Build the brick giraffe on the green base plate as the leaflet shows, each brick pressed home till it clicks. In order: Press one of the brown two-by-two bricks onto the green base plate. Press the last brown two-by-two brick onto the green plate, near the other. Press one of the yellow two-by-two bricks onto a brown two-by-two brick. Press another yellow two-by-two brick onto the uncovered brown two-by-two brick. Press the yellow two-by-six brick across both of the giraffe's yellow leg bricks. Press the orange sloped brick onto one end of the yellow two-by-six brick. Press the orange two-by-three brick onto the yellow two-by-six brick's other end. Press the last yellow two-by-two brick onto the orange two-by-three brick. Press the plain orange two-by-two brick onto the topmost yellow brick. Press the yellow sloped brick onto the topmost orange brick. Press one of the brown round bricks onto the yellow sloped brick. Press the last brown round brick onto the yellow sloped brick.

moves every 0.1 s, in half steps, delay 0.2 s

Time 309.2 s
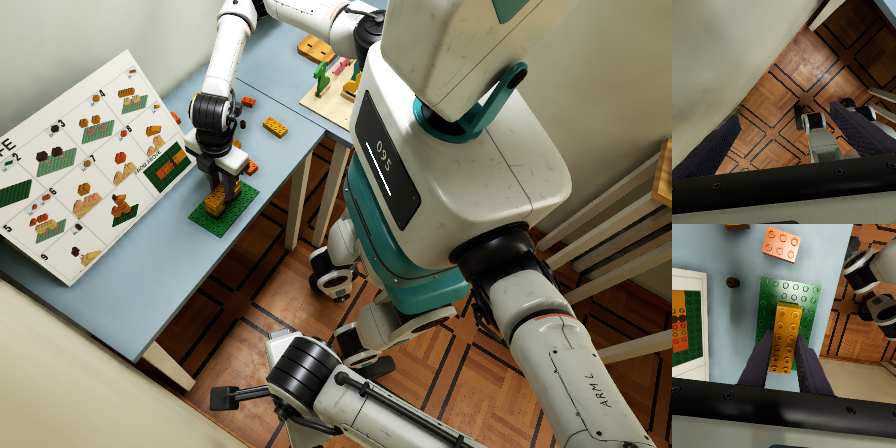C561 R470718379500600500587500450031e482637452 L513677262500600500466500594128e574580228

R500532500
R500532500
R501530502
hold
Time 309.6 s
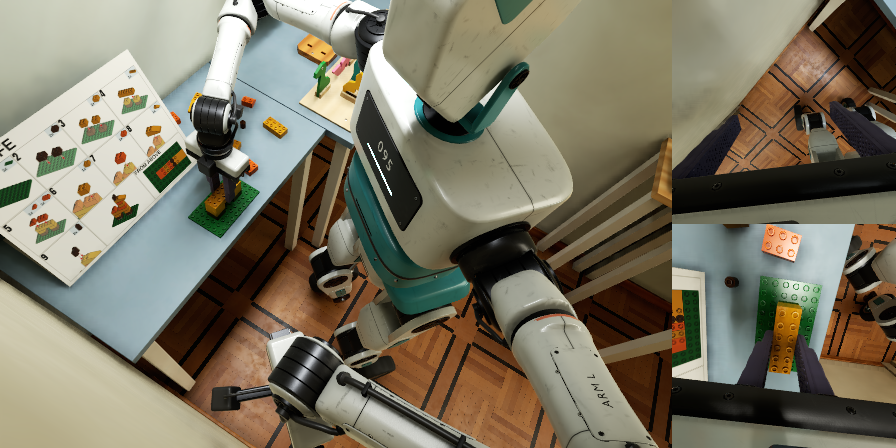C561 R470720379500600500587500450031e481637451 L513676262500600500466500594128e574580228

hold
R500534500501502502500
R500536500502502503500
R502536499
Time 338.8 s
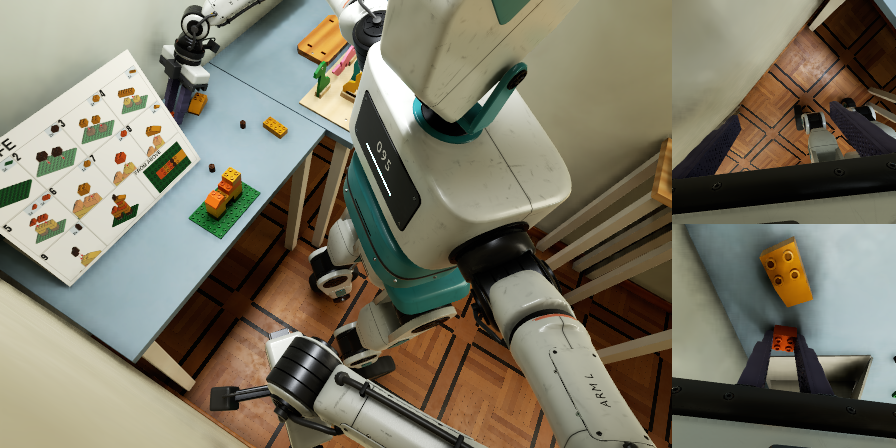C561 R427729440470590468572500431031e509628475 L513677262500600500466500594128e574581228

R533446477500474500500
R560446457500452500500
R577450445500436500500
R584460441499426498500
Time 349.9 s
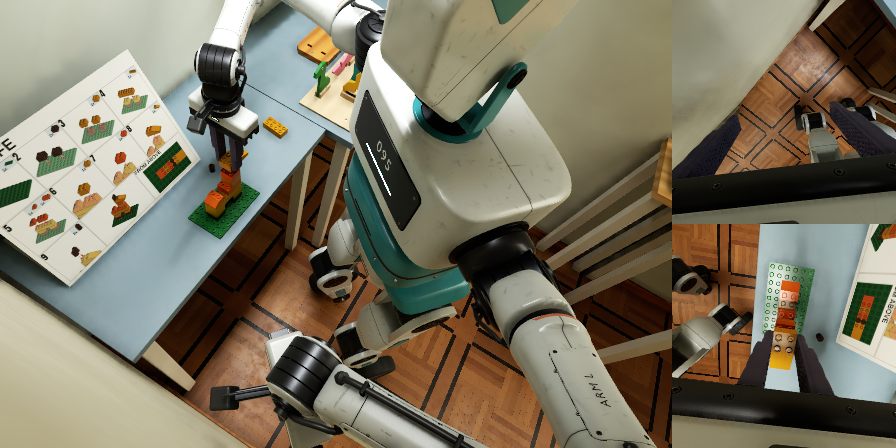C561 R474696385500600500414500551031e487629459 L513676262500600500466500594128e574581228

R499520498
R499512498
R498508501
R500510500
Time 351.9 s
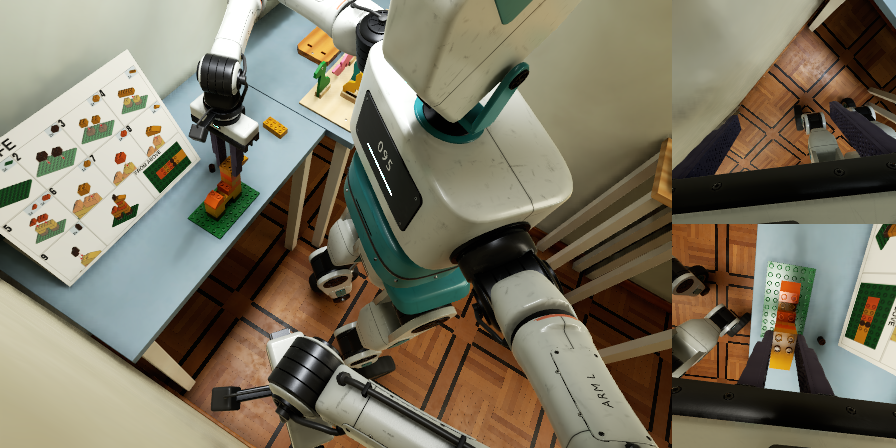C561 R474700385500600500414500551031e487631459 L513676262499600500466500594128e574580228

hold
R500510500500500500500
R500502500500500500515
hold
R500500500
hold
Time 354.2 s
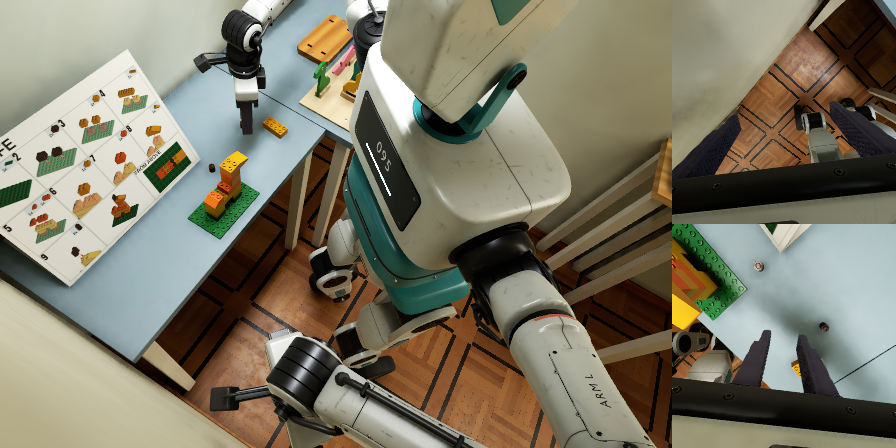C561 R478709425500600500486500599038e524621481 L513676262500600500466500594128e574581228

R482552561
R488544539e496508500
R494532517
R498518504
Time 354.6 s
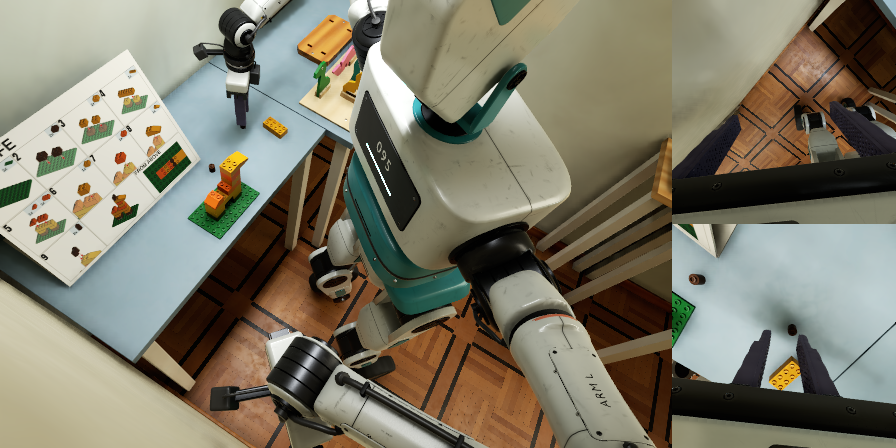C561 R474720441500600500502500600038e527619482 L513676262500600500466500594128e574581228

R501506502
hold
hold
R502514499
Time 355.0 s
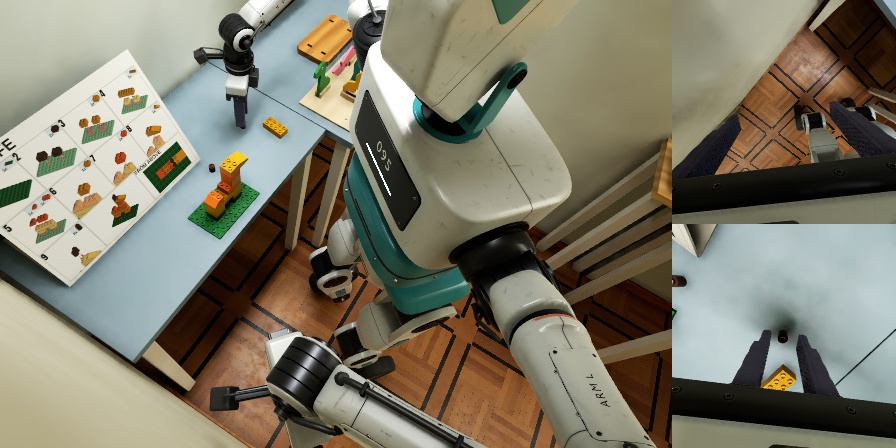C561 R473725443500600500501500600038e526620481 L513677262500600500466500594128e574580228

R503528498
R503530498
R502522499
R500512500
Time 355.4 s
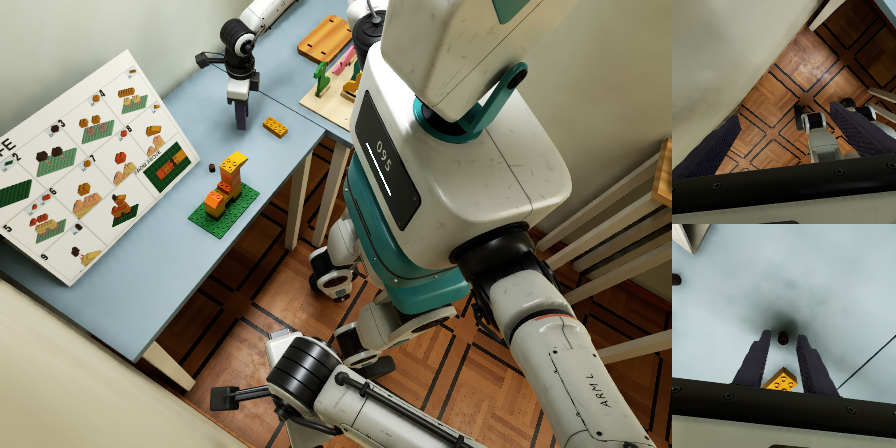C561 R474728443500600500501500600038e525621481 L513677262500600500466500594128e574580228

R500504500
hold
R499500498500500500463
hold
R500500500
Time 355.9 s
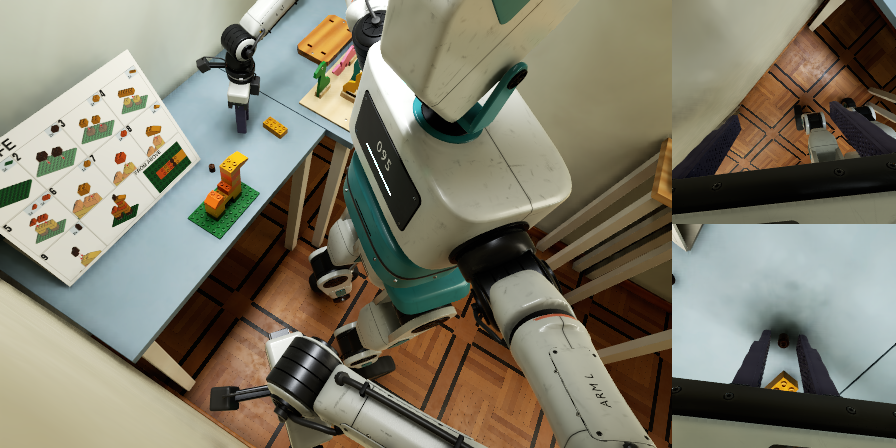C561 R474731443500600500502500600038e523621481 L513676262500600500466500594128e574580228

hold
hold
hold
hold
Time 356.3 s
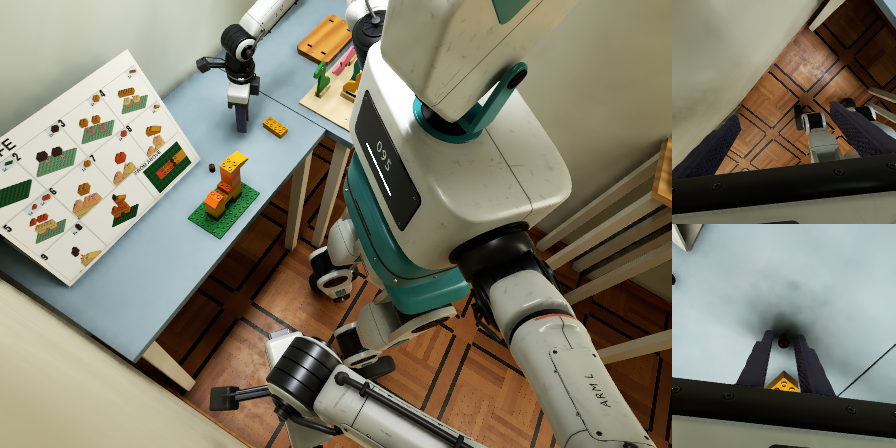C561 R474731443500600500502500600021e523621481 L513676262500600500466500594128e574580228

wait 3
R500476496
R500452488500502500500
R502432467500510500500
R501422442499518498500
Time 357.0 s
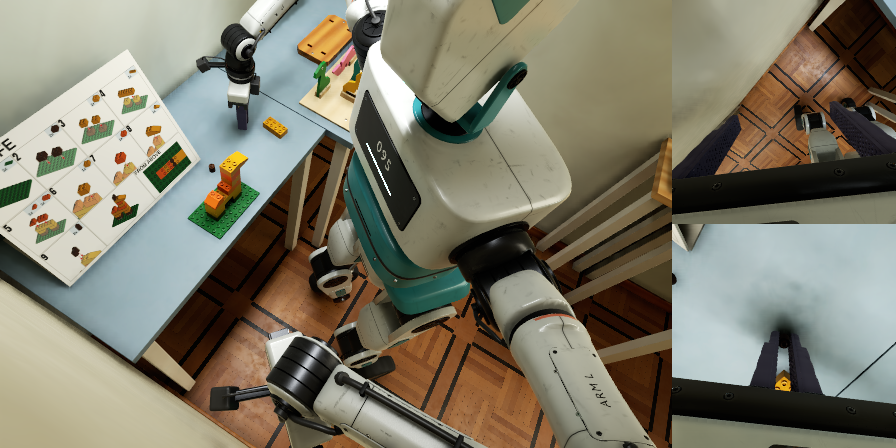C561 R474729442500600500501500600015e524621481 L513677262500600500466500594128e574580228

R501424424499522498500
R500430415500524500500
R502434409500526500500
R501436408499526498500
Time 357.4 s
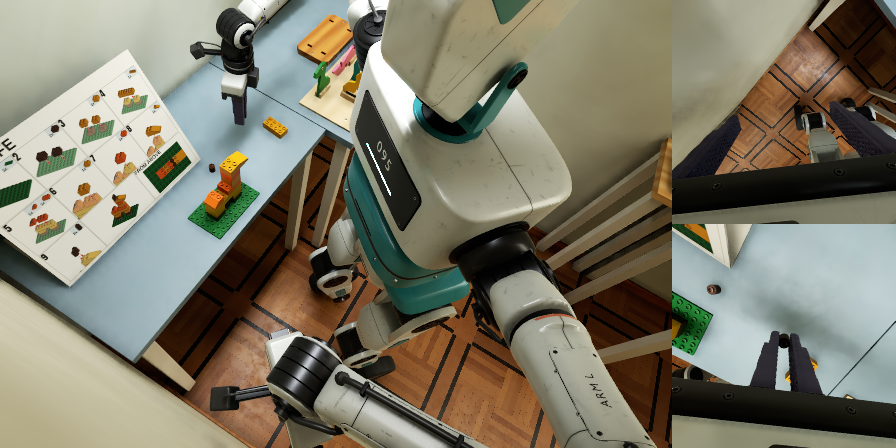C561 R474711429500600500515500599015e522621480 L513677262500600500466500594128e574580228

R501440405499526498500
R502446402499528498500
R503452400499528498500e404510449
R503458400500526500500
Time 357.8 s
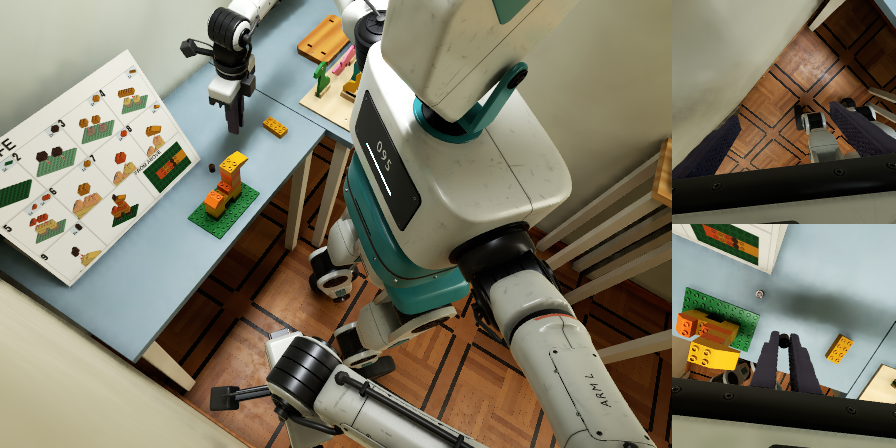C561 R474699411500600500532500595015e511624476 L513677262500600500466500594128e574580228

R500468406500520500500
R502482418497512499500
R502500446497506499500
R500516472
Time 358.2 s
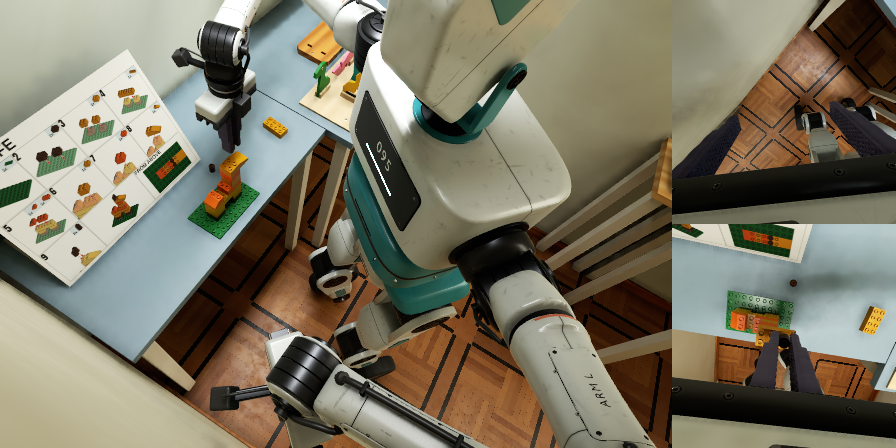C561 R475690390500600501549499587015e490626463 L513677261500600500466500594128e574581228

hold
R499506498
hold
hold
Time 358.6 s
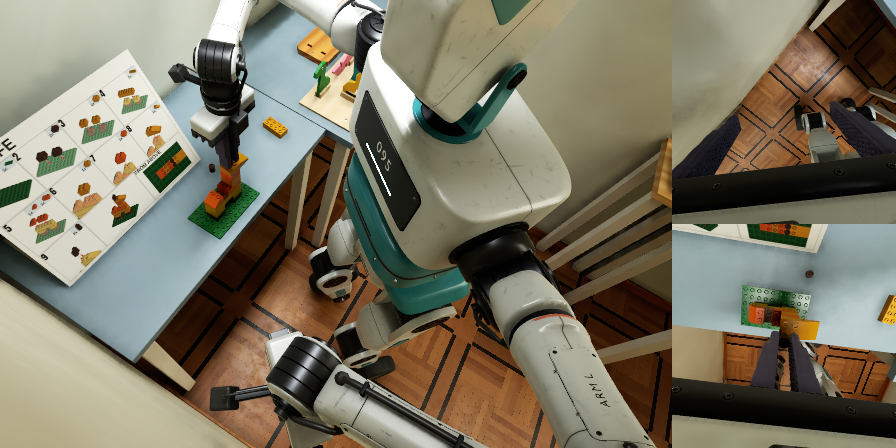C561 R475691382500600500551500586015e484627457 L513676262500600500466500594128e574581228

R500510500
R500520500
R500518500
R500512500
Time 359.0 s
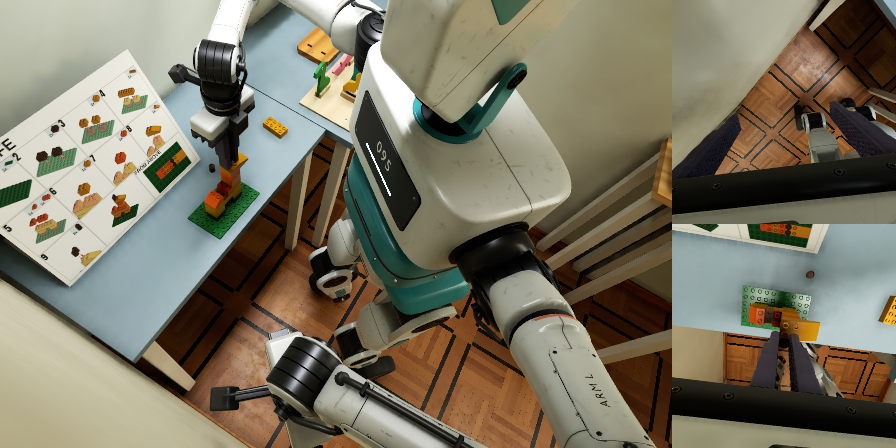C561 R475692382500600500551500586015e484628457 L513677262500600500466500594128e574581228

R500508500
R500508500
R500512500
R500516500
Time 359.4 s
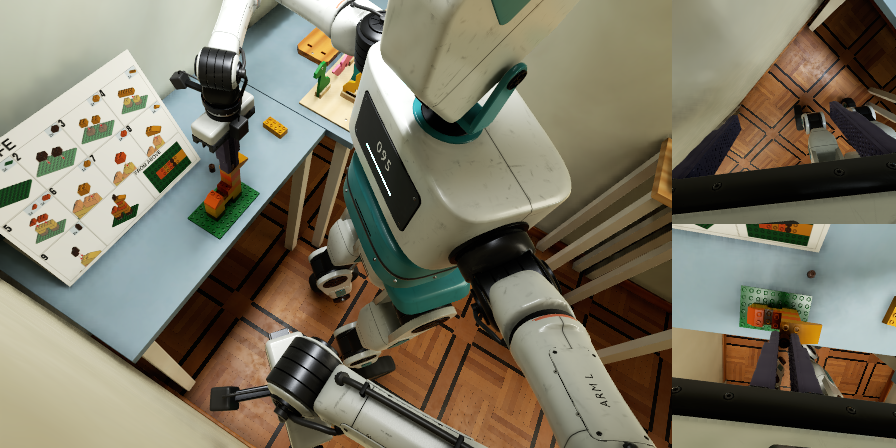C561 R475695382500600500551500586015e484629457 L513677262500600500466500594128e574581228

hold
R500514500500500500500
hold
hold
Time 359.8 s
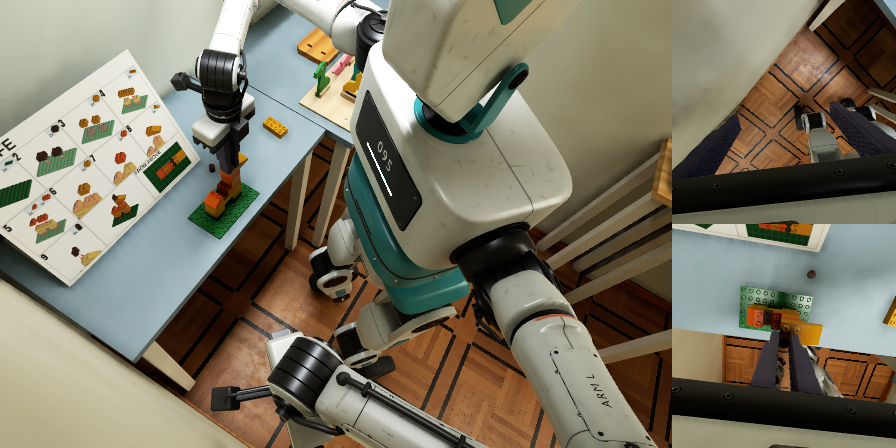C561 R475696382500600500551500586015e484629456 L513676262500600500466500594128e574581228

R500506500
R500502500500500500515
R500500500
hold
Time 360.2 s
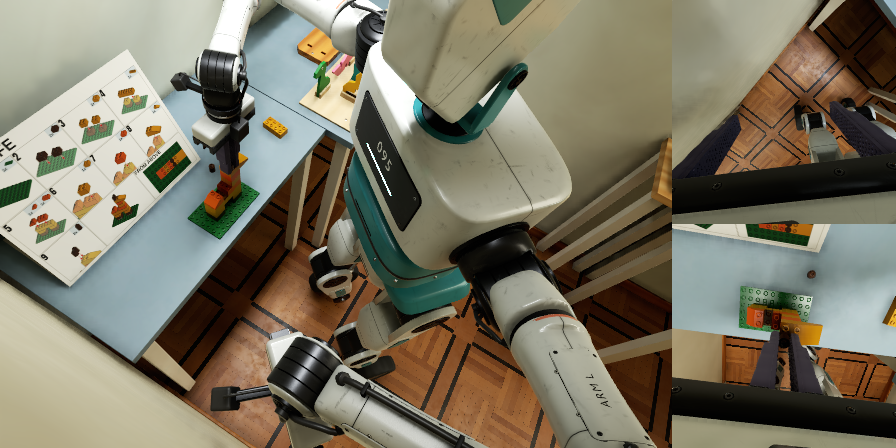C561 R475696382500600500551500586015e484629456 L513677262500600500466500594128e574581228

hold
hold
hold
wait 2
R498484501
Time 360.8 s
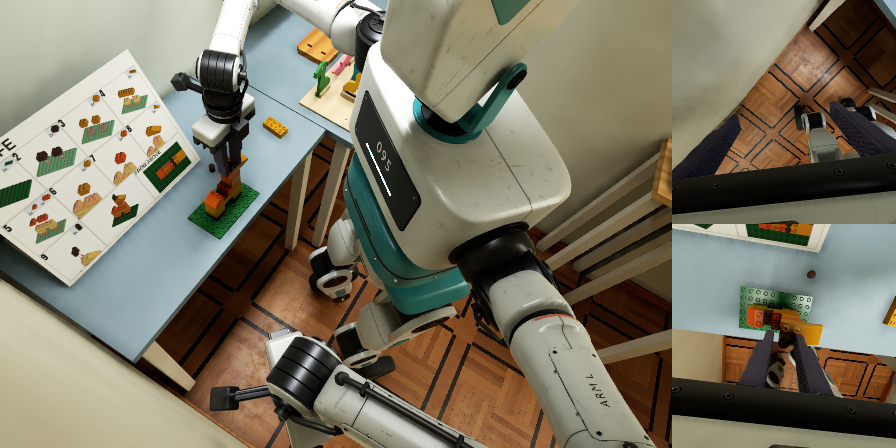C561 R475696382500600500551500586030e484629456 L513676262500600500466500594128e574581228

R496468505
R486470520
R474482535500500500508
R463510548
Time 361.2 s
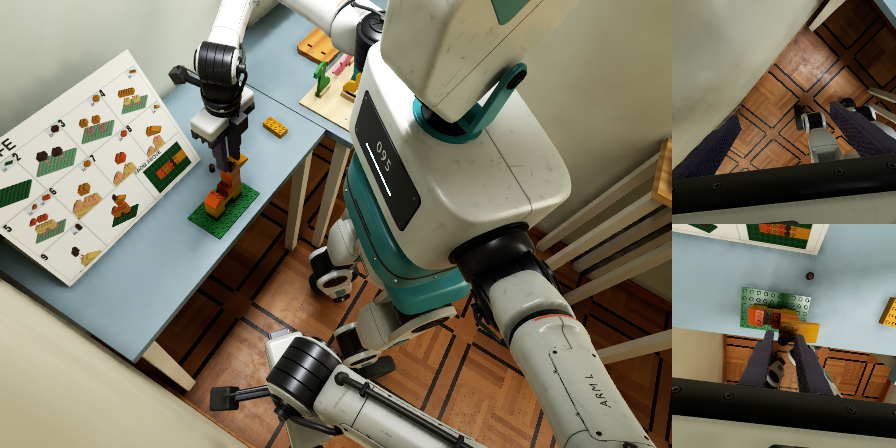C561 R474691383500600500551500586030e484628457 L513676261500600500466500594128e574581228

R457536554
R459560553
R465574547
R470582540
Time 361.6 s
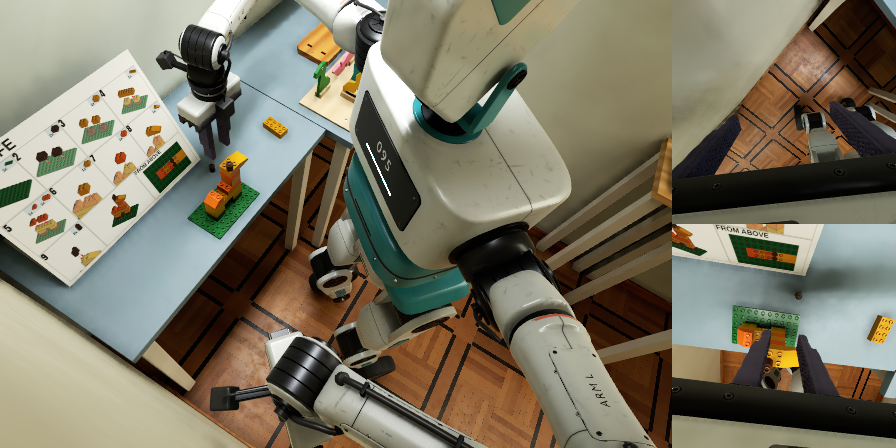C561 R466695393500600500551500586038e491628463 L513677262500600500466500594128e574581228

R474584535
R477580529e503508501
R483574523
R489554513
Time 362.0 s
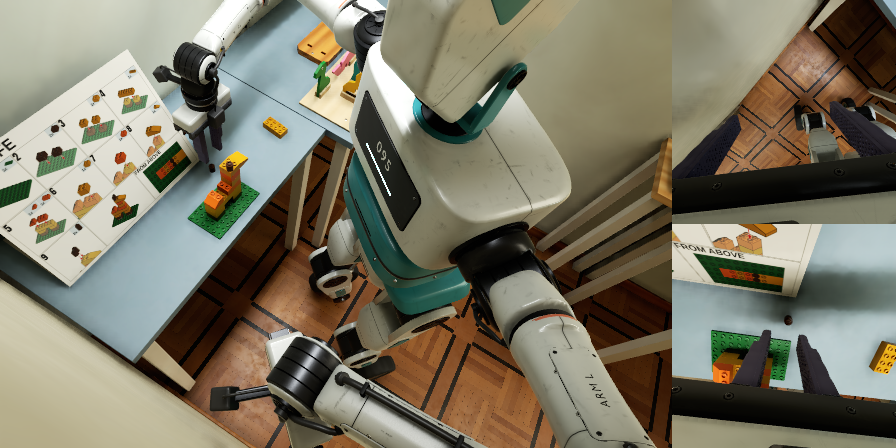C561 R460713402500600500551500586038e495631466 L513676262500600500466500594128e574581228

R496536505
R498518501
hold
hold
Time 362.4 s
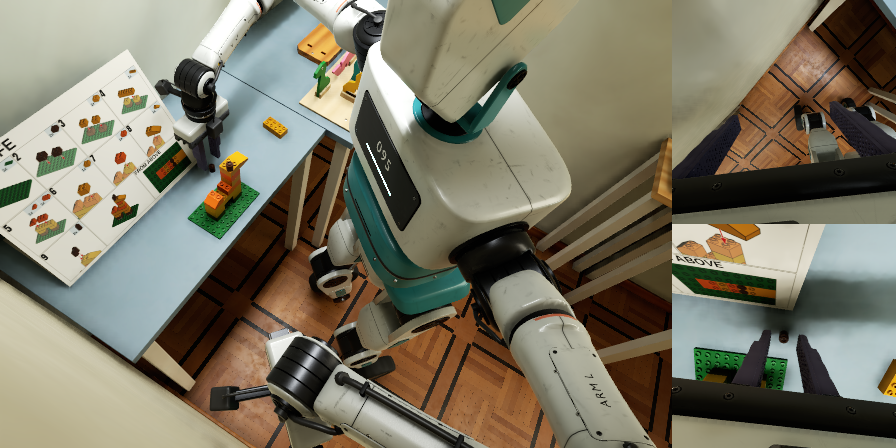C561 R458724404500600500551500586038e494633466 L513676262500600500466500594128e574581228

hold
R500516500
R500532500
R500532500
R500522500
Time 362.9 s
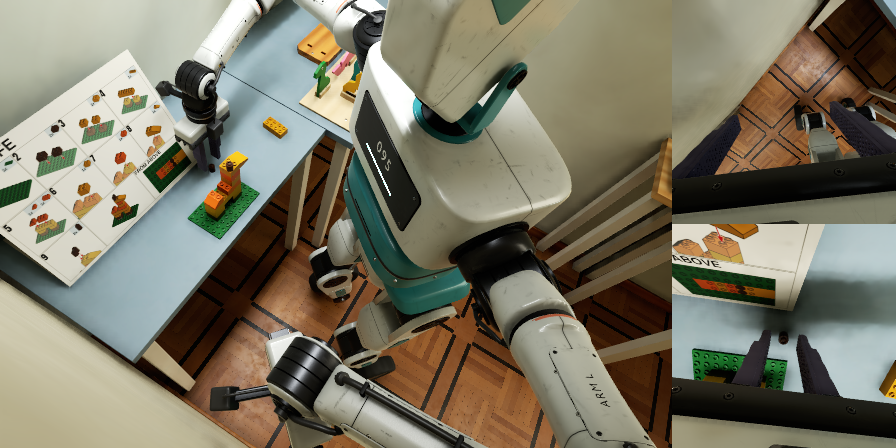C561 R458726405500600500551500586038e494634465 L513677262500600500466500594128e574581228

R500512500
hold
hold
R500498500500500500463
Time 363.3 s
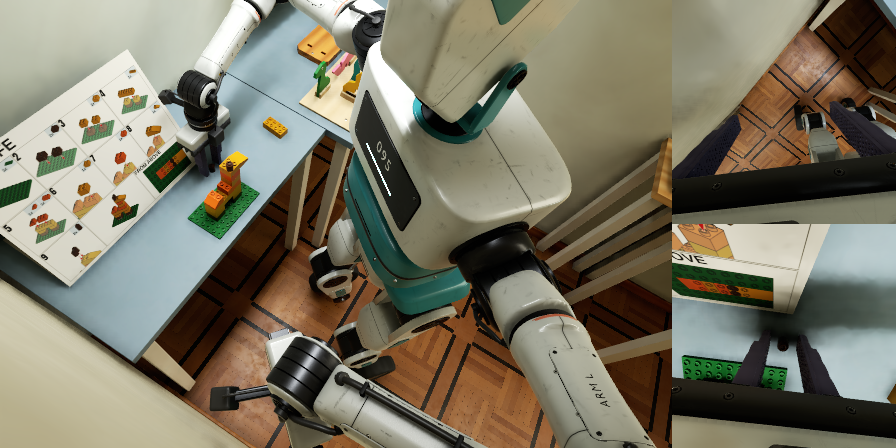C561 R458731405500600500551500586038e493635464 L513677262500600500466500594128e574581228

hold
hold
hold
hold
hold
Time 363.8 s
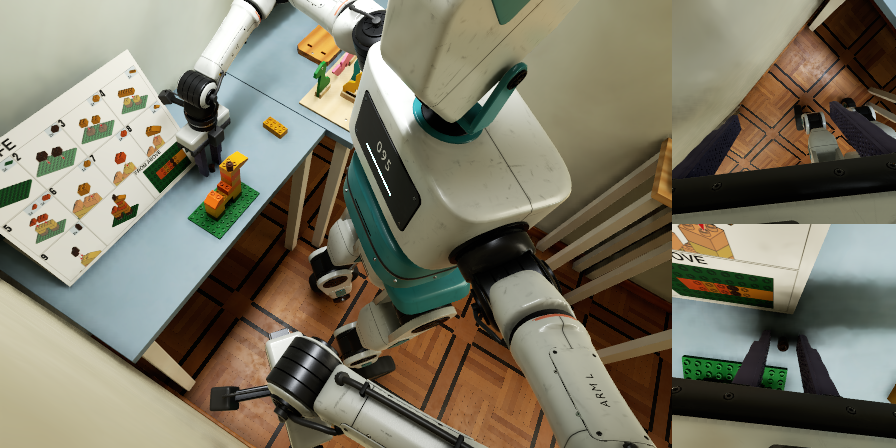C561 R458731405500600500551500586038e493635465 L513677262500600500466500594128e574581228

hold
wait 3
R501478497
R503452494
R511428482
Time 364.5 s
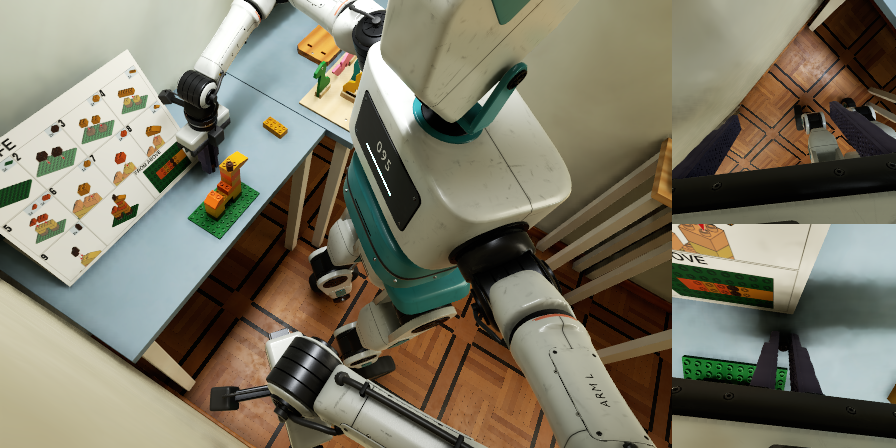C561 R458730405500600500551500586015e494635465 L513677262500600500466500594128e574581228

R519412469
R525404458
R529406454
R530408451
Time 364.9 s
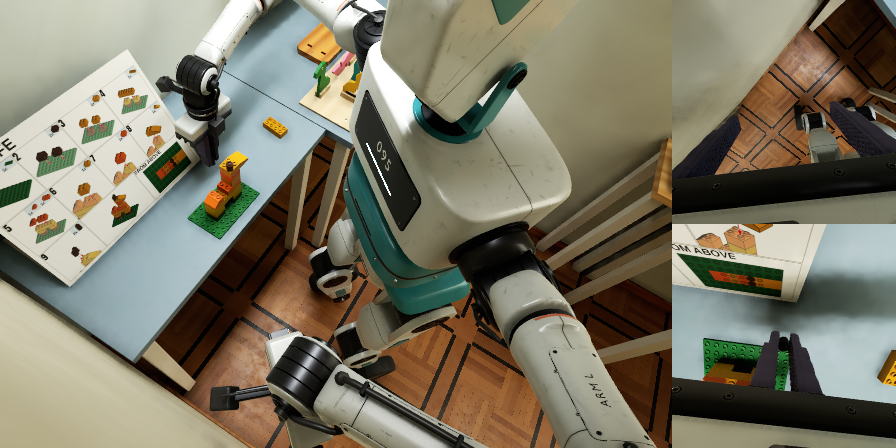C561 R460716401499600500551500586015e494632466 L513676262500600500466500594128e574581228

R530412451
R526430457e471482473
R521452465e475484475
R515482478499500498500e486490487
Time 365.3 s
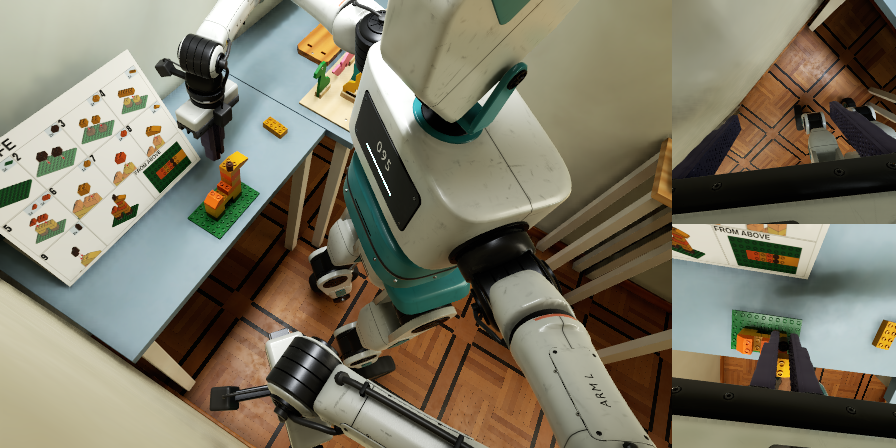C561 R466696390499600500551500586015e489629462 L513677262500600500466500594128e574581228

R507504489e493500492
R502508495
hold
hold
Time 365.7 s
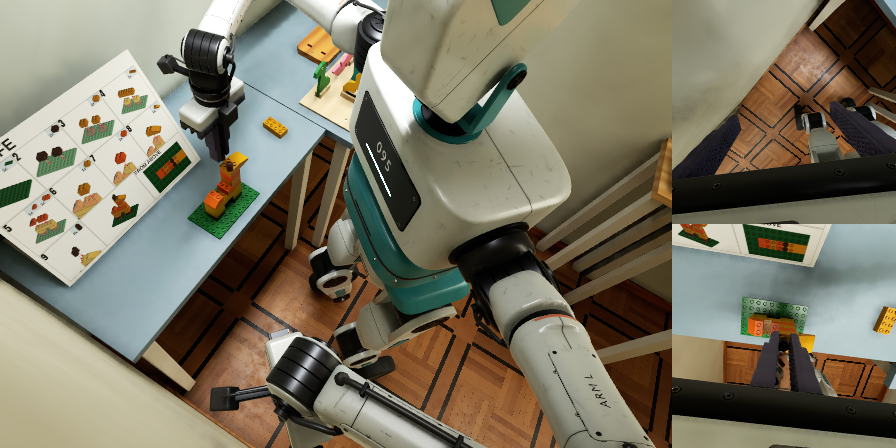C561 R469690385500600500551500586015e486626458 L513677262500600500466500594128e574581228

hold
R502512499
R503520498
R503518498
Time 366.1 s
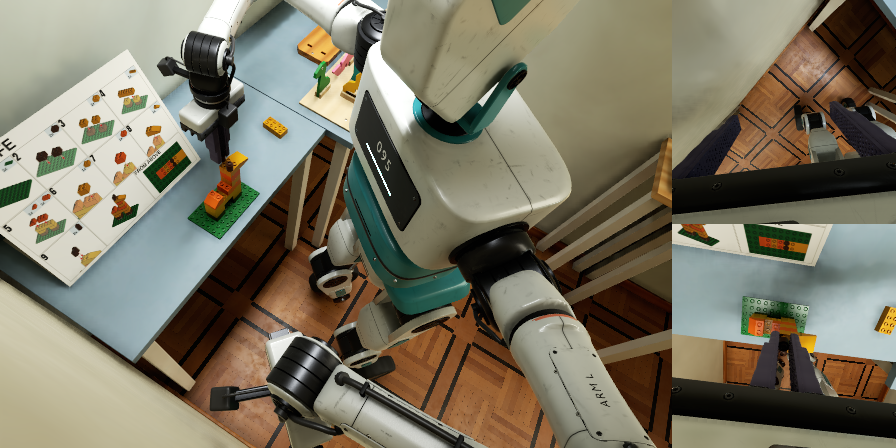C561 R469691385500600500551500586015e486627458 L513676262500600500466500594128e574581228

R502512499
R500510500
R500510500
R499512498
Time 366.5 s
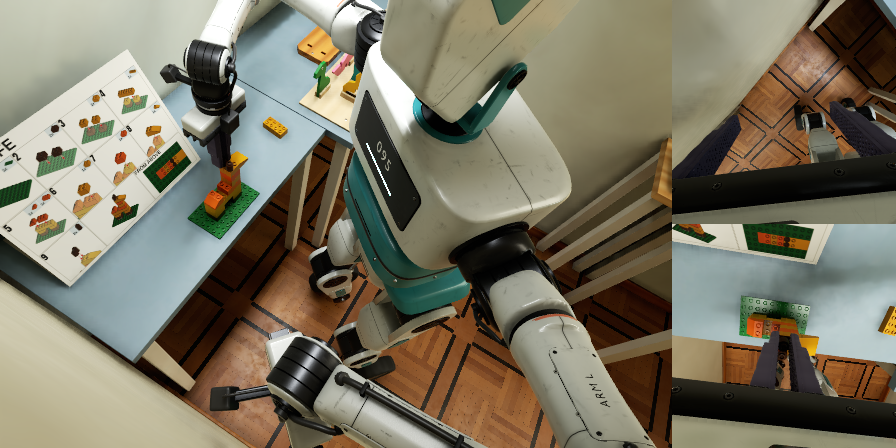C561 R470694385500600500551500586015e486628458 L513677262500600500466500594128e574581228

R500514500
R500512500
hold
hold
R500506500
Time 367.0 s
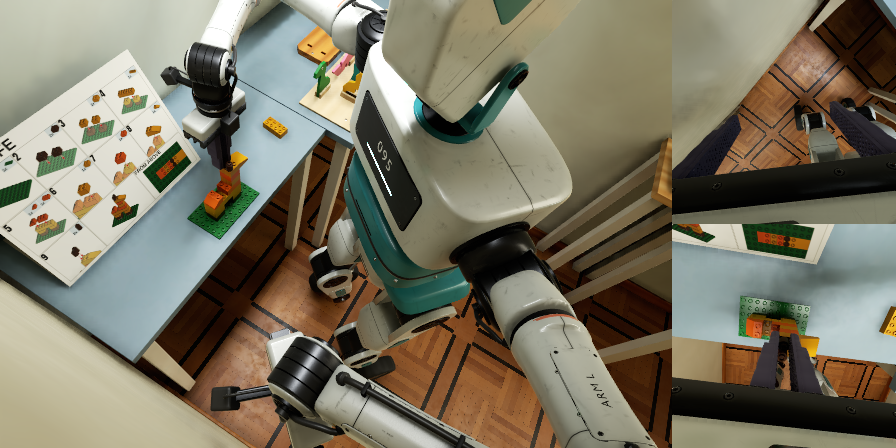C561 R470695385500600500551500586015e486628458 L513677262500600500466500594128e574581228

R500502500500500500515
hold
hold
hold
hold
